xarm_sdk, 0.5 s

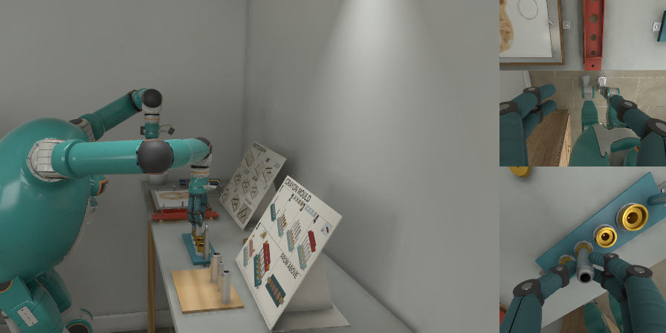R 485 -160 908, 0 0 -100, -51 -86 0, 12, tips 0 -15 146, 12 15 146, -12 12 147. L 343 160 1038, 0 -1 -100, 0 -100 1, 70, tips 0 44 146, 12 -43 147, -12 -43 147. Camera 304 -1698 1392, 21 96 -19, 98 -21 4
right.set_servo_cartesian([484.9, -159.7, 907.8, -179.9, 0.2, -30.9])
right.set_gripper_position(78)
right.move_thumb(0.0, -14.7, 145.6)
right.move_index(11.5, 15.4, 146.5)
right.move_middle(-11.5, 12.5, 146.6)
left.set_servo_cartesian([343.1, 159.5, 1038.4, 179.6, 0.2, 0.0])
left.set_gripper_position(470)
left.move_thumb(0.0, 44.2, 145.8)
left.move_index(11.5, -42.6, 146.7)
left.move_middle(-11.5, -42.7, 146.7)

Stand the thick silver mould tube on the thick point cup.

right.set_servo_cartesian([484.9, -159.7, 928.8, -180.0, 0.1, -30.9])
right.set_gripper_position(204)
right.move_thumb(0.0, -23.4, 145.6)
right.move_index(11.5, 22.5, 146.5)
right.move_middle(-11.5, 23.4, 146.5)
left.set_servo_cartesian([343.4, 159.7, 1038.7, 179.6, 0.2, 0.0])
left.move_thumb(0.0, 43.9, 146.0)
left.move_index(11.5, -42.7, 146.9)
left.move_middle(-11.5, -42.7, 146.9)
